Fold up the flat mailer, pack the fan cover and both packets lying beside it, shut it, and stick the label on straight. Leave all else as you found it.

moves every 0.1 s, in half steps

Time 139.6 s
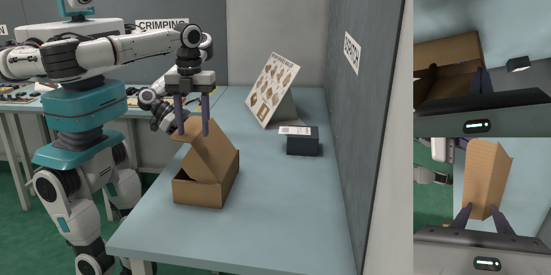C523 R481596478500600500596500474060e416533441 L495621518579556475532497595002e489549581

R510544496
R517542495
R521538493
R521534493499500496500
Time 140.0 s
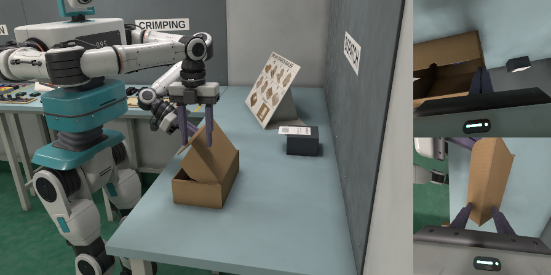C523 R484604478499600500596501474061e418537443 L495621518579556475532497595002e489549582

R521530493497500489500
R521522493496500482500 L500502500
R514514494497500486500
hold
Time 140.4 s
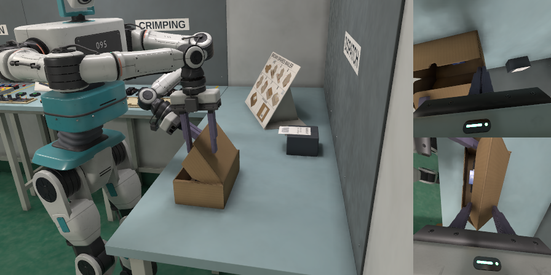C523 R487608477507600498596492474060e417539441 L495621518579556476532497595002e489549581

hold
L499502501499502501512
hold
hold
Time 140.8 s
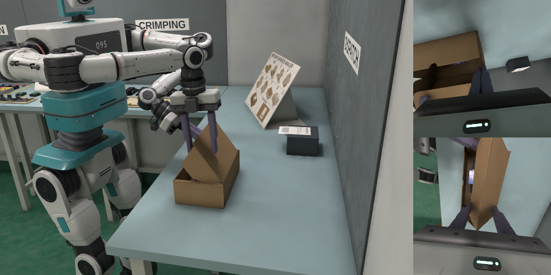C523 R488608477508600498596492474060e417539441 L495621518579557476532497595012e489549582

hold
hold
L490496501e499492493
L474490505e495482477
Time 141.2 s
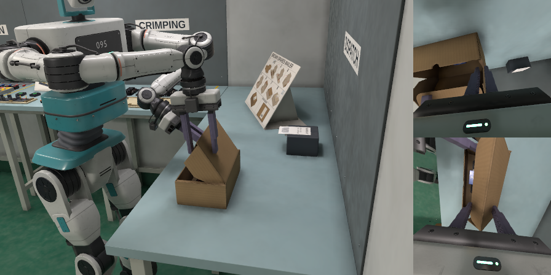C523 R488608477508600498596492474060e417539441 L493621518578557475532497595014e489548581

L463490511e490474465
L457492514e488480462
L474494531e496484487
L501498558e511482528
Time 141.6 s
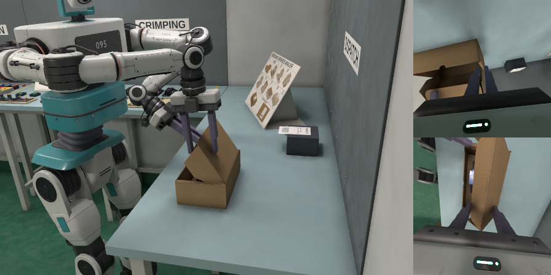C523 R488608476508600498596492474061e417539441 L486619524578556474533497594014e488544576

L521498558508512503500
L525498537518532510500e523442598
L524498516528548517500e513424616
L521500502535558519500e503432629
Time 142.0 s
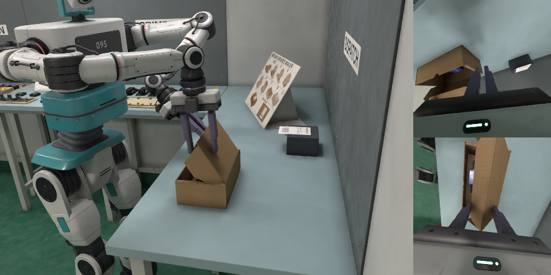C523 R488608476508600498596492474060e417539441 L491618531565568465558487581014e492532595

L518502493537562520500e493456627
L517504489535564522500e483450595
L513502487532562519500e478430538
R500502500 L510500487530558519500
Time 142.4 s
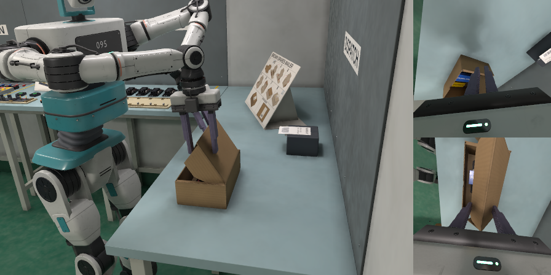C523 R488608476508600498596492474061e417539441 L495619530536585461589482542014e488519614

L510502490528554517500
L510500490525546514500
L510498490521540513500e492476469
L510500493520538512500e511526497
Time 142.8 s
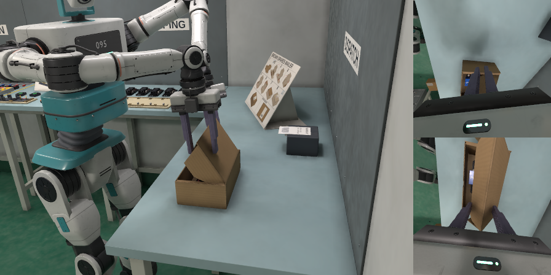C523 R488608476508600498596491474061e417539441 L498619527514594469599487507014e485507606

L507504496525544514500e527566507
L510502496531554517500e528576486
L507502496524546516500
L501500499511522509500
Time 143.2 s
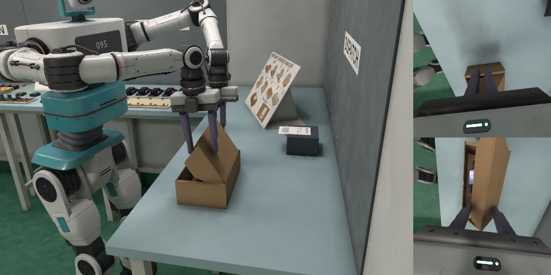C523 R488608476508600498596491474061e417539441 L500619526496599485596500474014e490520604

L500500500503506500500
hold
hold
L497512483500498500540
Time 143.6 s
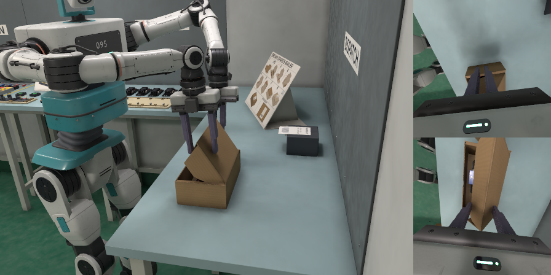C523 R488608476508600498596491474061e417539441 L500619526496599485596500473014e490520603

L495524469500496500540
L495526472500496500540
L496522484500498500540
L497522494500500500540
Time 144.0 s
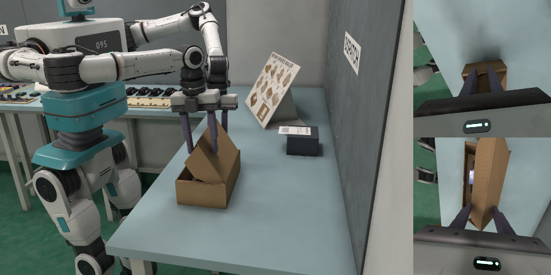C523 R488608476508600498596491474061e417539441 L499624521496599485597500475041e490523597

L499522499500500500530
L500520503500500500500
R500504500 L500522503
R497514503499500499500
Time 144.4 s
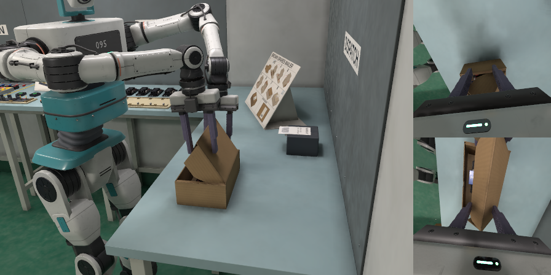C523 R487608477509600498596491474061e417539441 L499625520496599484597500475060e491524597

R490524504499498496500
R487528504500498494500
R486526503499500493500
R484526504497500491500
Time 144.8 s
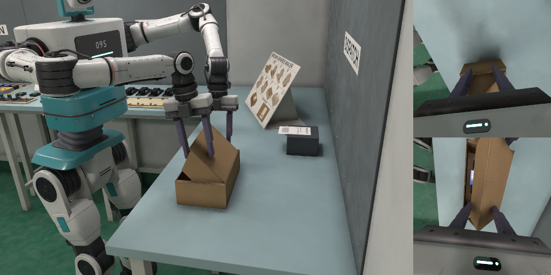C523 R485612477516599496596484475061e414541438 L499625520496599484597500475060e491524597

R484528504497500491500
R486528503499500490500
R490526501499500490500
R493528501497500489500
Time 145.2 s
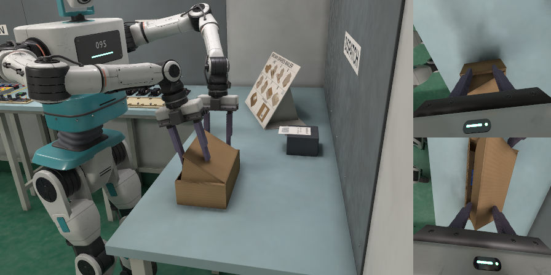C523 R482616478525597493593474476061e409543434 L499625520496599484597500475060e491524597

R494528500497500491500
R497524500503500511500
R501516499508500534500
R501512499512500544500 L497522506
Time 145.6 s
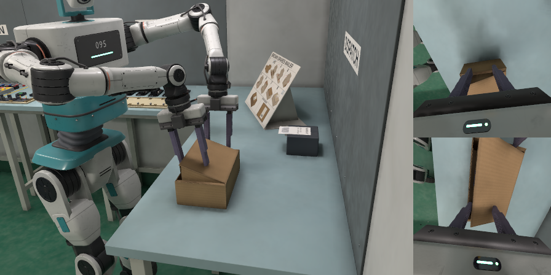C523 R481619478514599496596486475061e411544436 L499625520496599483597500475060e491524597

R496512501512500547500
R493516501509500541500
R493522501510500533500
R493530501508502526500
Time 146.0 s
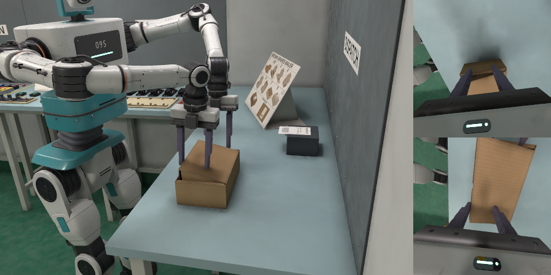C523 R480619479491600503596510475066e419545444 L499625520496599483597500475060e491524597

R493534501505502520500
R496532501
R499520499
R500510500
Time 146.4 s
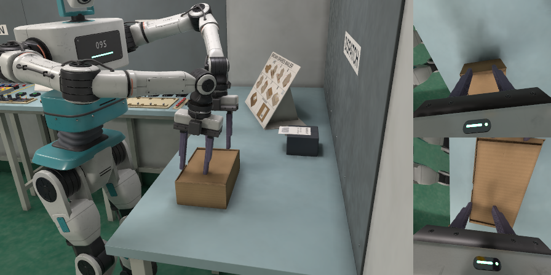C523 R480623479485599504596516475060e422547447 L499625520496599483597500475060e491524597

R500508500 L497520506
R500496500 L499506507
R499478499500500503500 L498488510
R499454499497500494500 L501458518
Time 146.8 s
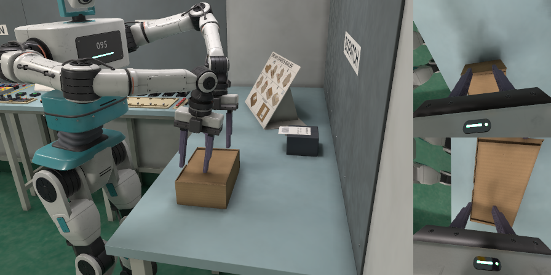C523 R480620479485599504595516475060e422547447 L499623522496599485597500475060e490524598

R499442501496500484500 L505434523
R499462501496500487500 L504454516
hold
hold
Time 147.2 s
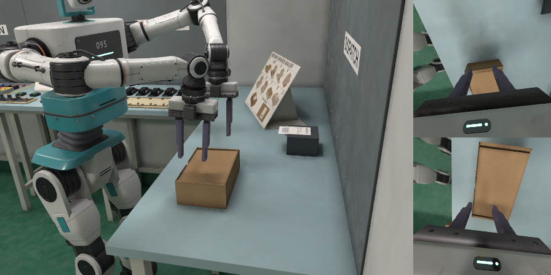C523 R480614479492600502596508475060e419542443 L500615524496599485597500475060e489519603

R500502500501500501500 L500502500
B500500501
B500500511
B500500528
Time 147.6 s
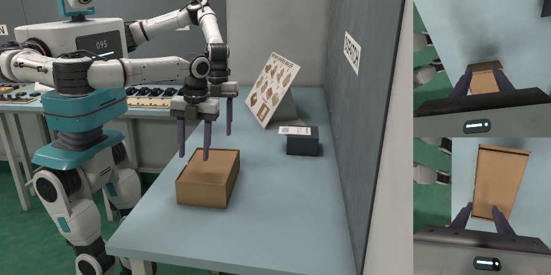C523 R481614481491600502597509477060e420542444 L500615527497599485597500477060e489519604

L503502503 B500500545
R501500504 L501502504 B500500554
B500500553
B500500544
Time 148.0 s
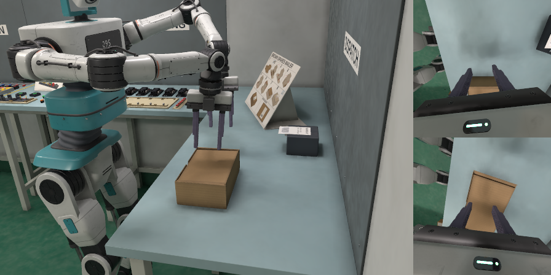C523 R492614499491600501599509492060e436542452 L503615547499599485600500492060e480519621

B500500529
hold
R500500497 L500500497
hold
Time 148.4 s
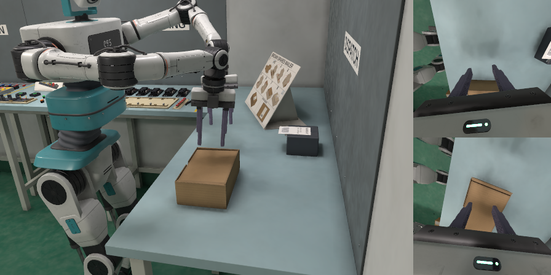C523 R493614502491600500600509496060e442542455 L503615551499599485600500496060e476519626

hold
hold
L500500500
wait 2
R499498476501524501460 L514480506491492508466
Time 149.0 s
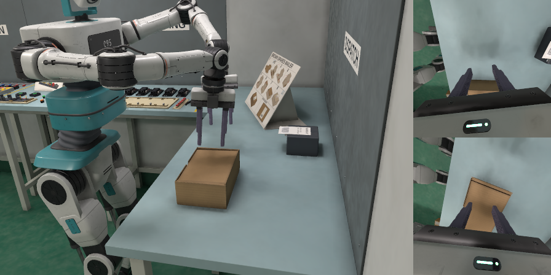C523 R493614502491600500600509496060e441542455 L503615551499599485600500496060e477519625

R496496450501548501460 L530460513480482520500
R496494442503562503460 L534466512467470532500
R498496446504570501460 L534480509457460542500
R499496448503574503471 L537486509453454543500
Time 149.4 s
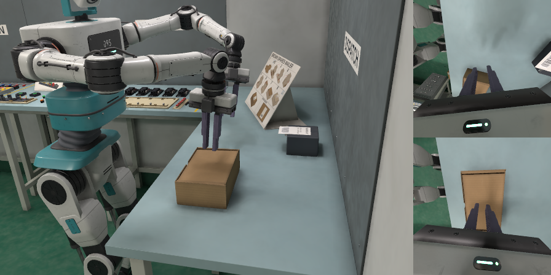C523 R493613491491599507588511453020e436542446 L510608553483590461596524515026e475528636

R498496449503574503500 L541488508454452542500
R498494449503574503500 L541490508456450541500
R498496446503574503500 L544490508454448539500
R498496446503574503500 L547492510456446538500
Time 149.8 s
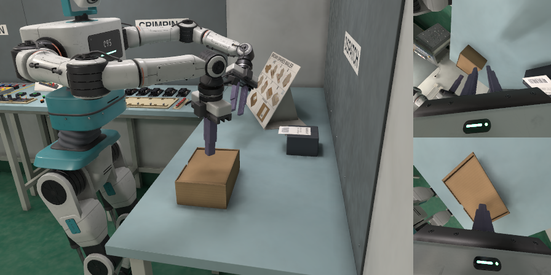C523 R492611479495599513548514414000e428542438 L519606555481564426573560533026e472542646

R499496448503574503500 L549494513457444536500
R501496446503574503500 L551494515460444536500
R499496445503572503500 L552496516460442536500e470542535
R498494441501558501500 L556500518463440536500
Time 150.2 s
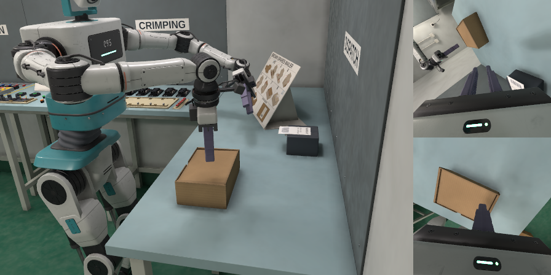C523 R492610467501599517494517402000e421542431 L531604559504534406536587533026e466554654

R498494441501540501500 L556502520466440536500
R499496462500520500500 L556502523466440536500
L556504526467440535500
L559508529471446531500
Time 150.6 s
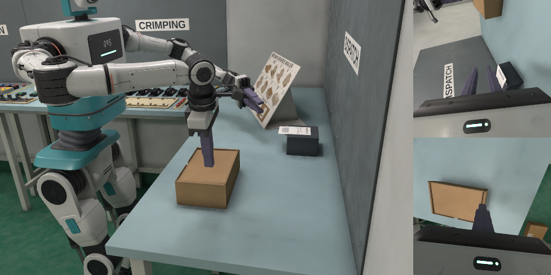C523 R492610459504599517476517405000e417542428 L543605564540516410498599517026e458562660

L555512527479456527500
L534508517489474514500
hold
L500500500
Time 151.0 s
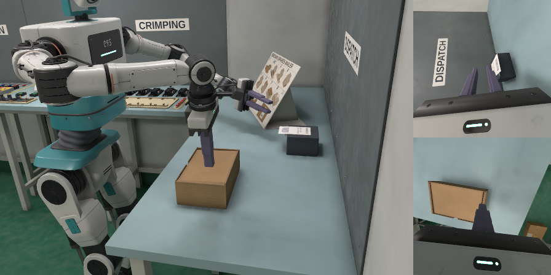C523 R492610459504599516476517404000e417542428 L551607568557513419483598505026e455567661

hold
L501504499
L504528496
L509554492499502501500
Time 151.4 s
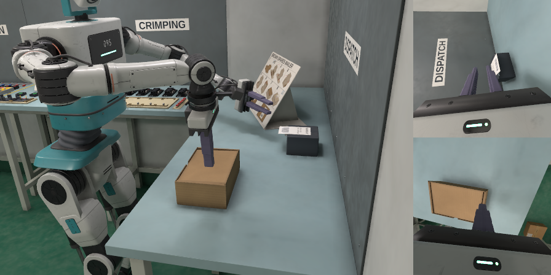C523 R492610459504599516476517404000e417542428 L551609568557513419484599505026e456569660

L516566482
L523562472500502500500
L523544466
L524524465
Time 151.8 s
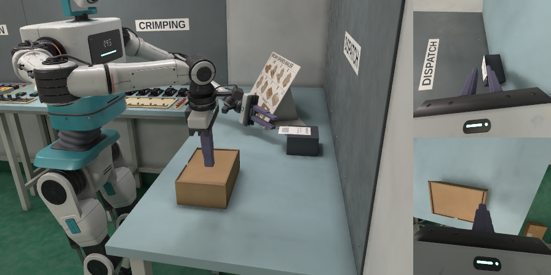C523 R492610459504599516476517404000e417542428 L555622562555513418483598504026e460577649

L523514466
L522508471
L517504478
L511502483
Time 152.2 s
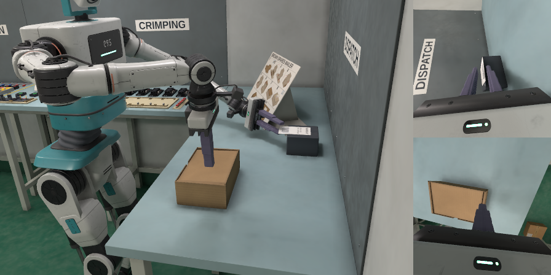C523 R492610459504599516476517404000e417542428 L560624556555513418483598504026e464579640

hold
hold
hold
hold
L500500500500500500474
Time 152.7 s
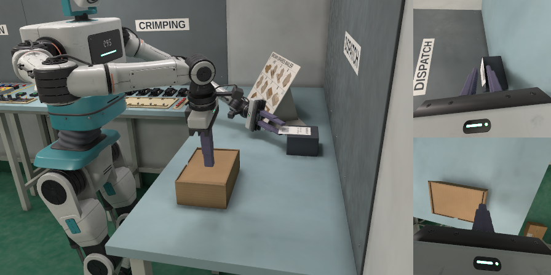C523 R492610459504599516476517404000e417542428 L561624555555513418483598504026e464579639

hold
hold
hold
hold
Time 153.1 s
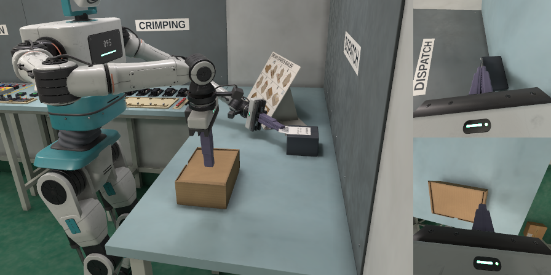C523 R492610459504599516476517404000e417542428 L561624555555513418483598504000e464579639

hold
hold
hold
hold
Le497506500
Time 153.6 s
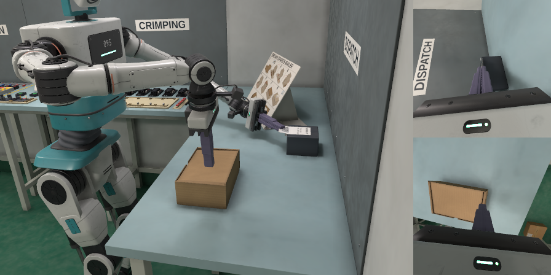C523 R492610459504599516476517404000e417542428 L561624555555513418483599504000e464579639

Le490516498
Le487522498
Le489522497
Le487522496
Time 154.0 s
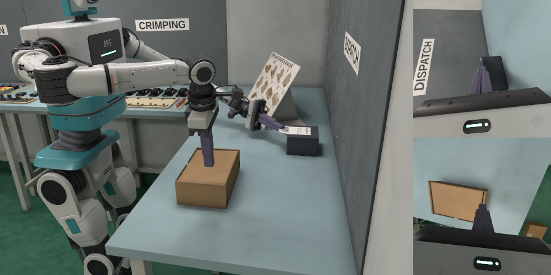C523 R492610459504599516476517404000e417542428 L561624555555513418483598504000e462583639

L500500500e487520496
L497478497e490506510
L492450491
L471428476497502497500
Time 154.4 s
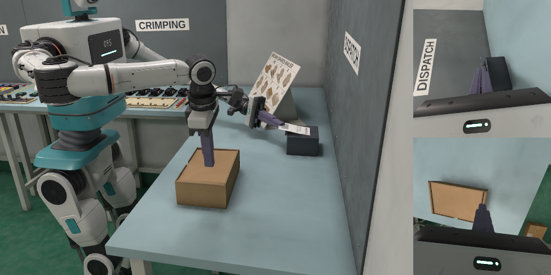C523 R492610459504599516476517404000e417542428 L560619554555513418483598504000e460584642

L443422453493504496500
L420438433486508494500
L408458420479512490500
L399478414475510488500
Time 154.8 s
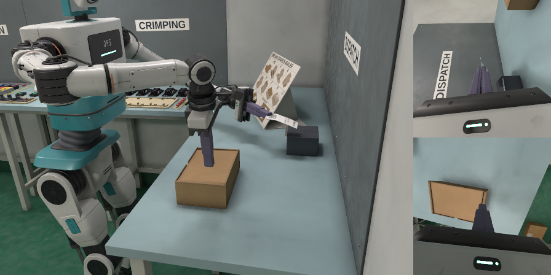C523 R492610459504599516476517404000e417542428 L544606540551503414488599496000e454587646

L400490416475504491500
L402496417480498497500
L403498418486496500500
L403502418493494501500
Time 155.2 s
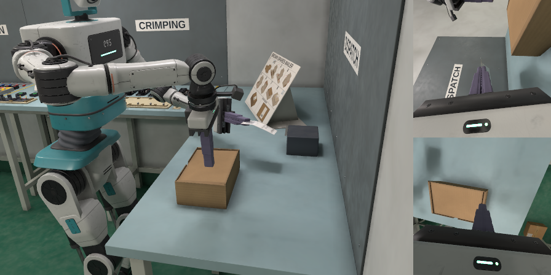C523 R492610459504599516476517404000e417542428 L522604521551488415491598481000e438605635

L403506418500490506500
L403510418508490509500
L405512417518492510500
L406514418525496509500
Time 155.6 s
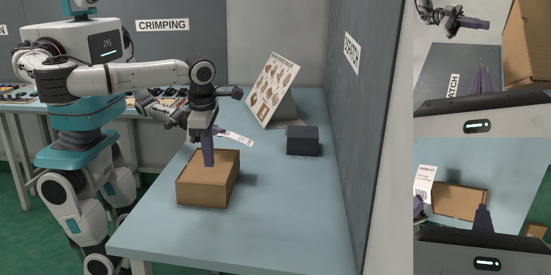C523 R492610459504599516476517404000e417542428 L500606503558497418487598487000e422615622

L409516424531500506500
L423516436525502506500
L440510450514502503500
L464506471
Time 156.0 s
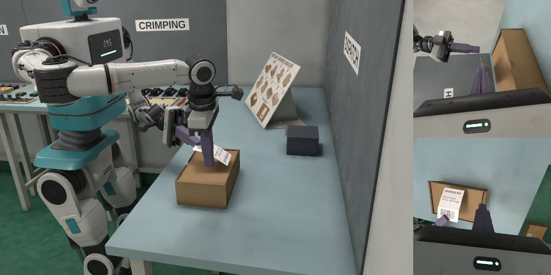C523 R492610459504599516476517404000e417542428 L483609489558513419483599504000e417617611

L487502490
hold
hold
hold
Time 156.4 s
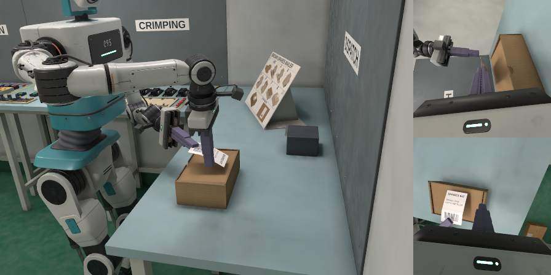C523 R492610459504599516476517404000e417542428 L482609487557513419483599504000e416618610

L499500499
Le513498504
Le525496509
R507506516 L501512501
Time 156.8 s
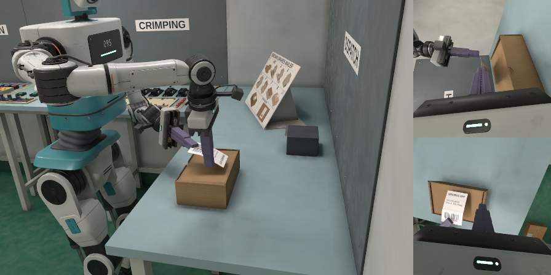C523 R492610459504599516476517404000e417542428 L482609487557513419483599504000e419617611

R514510540e520498514 L503530503
R519516560e531498523 L500536503500502500500
R525518568 L497530503
R525518568 L496526501
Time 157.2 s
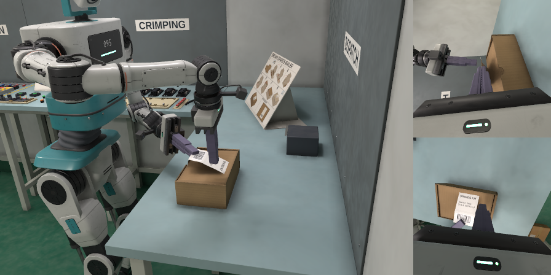C523 R496613471504599516476517404000e423542433 L481616488557513419484599504000e416618612

R522516565 L493522501
R519514557 L491518503e491500503
R518514550 L493516501e499500504
R511522531501500499500 L496510501
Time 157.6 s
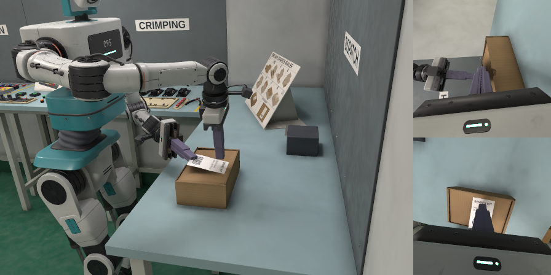C523 R500616484504599516476517404000e431544440 L480620488557513419484599504000e414618612

R504532510
R500532500 L500500500
R500528500
R501522501
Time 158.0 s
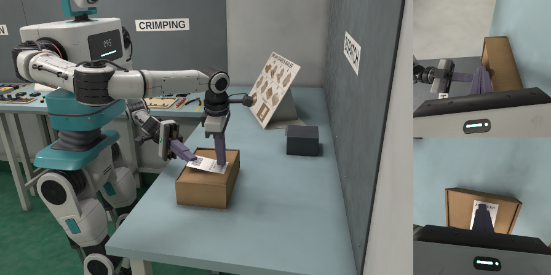C523 R501623485504599517476517404000e431547441 L480620488557513419484599505000e414618613

R500516500
R500512500
R500512500
R500512500
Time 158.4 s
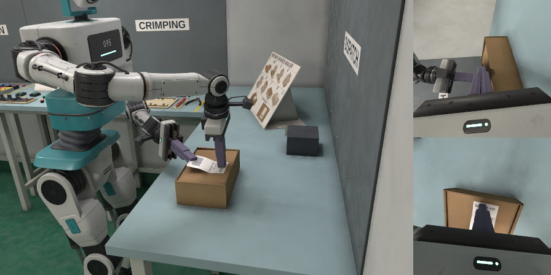C523 R501624485505598517476517404000e431548441 L480620488557513419484599504000e414618613

hold
hold
L499500499500500500512
hold
hold
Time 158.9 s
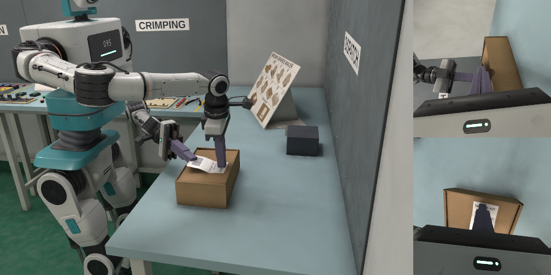C523 R501624485505599517476517404000e431548441 L480620488557513419484599504000e414618613

hold
hold
hold
L499500504
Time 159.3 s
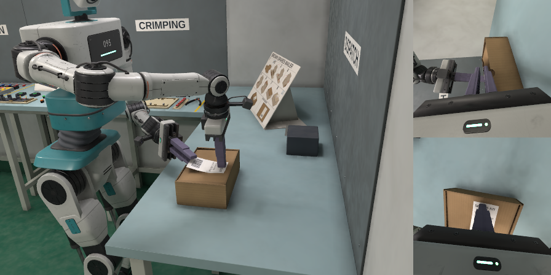C523 R501624485505599517476517404000e431548441 L479620488557513419484599504012e414618612

L493498515
L483498528
L476494538e487496544
R499508499 L480480545
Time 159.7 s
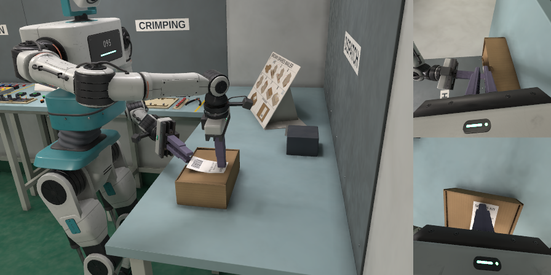C523 R501624485505599517476517404000e431548441 L476619494557513419483599504012e412618619

R496492501 L508450551494500497500
R486480503 L535422556487500493500
R462478509 L552410567483500489500
R446488514 L554414573482500487500
